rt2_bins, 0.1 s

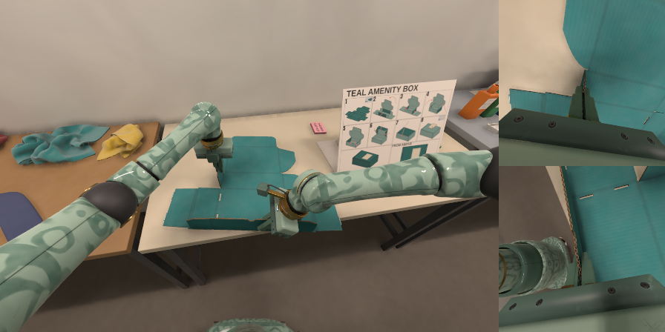R 384 -37 819, 1 49 -87, 100 -3 0, 3. L 582 103 840, 1 -5 -100, -2 -100 5, 2. Base. Head 0 49. Camera 159 0 1334, 66 0 -75, 0 -100 0

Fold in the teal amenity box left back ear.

0 128 128 128 128 128 128 255 128 129 128 128 128 128 255 128 128 128 128 128
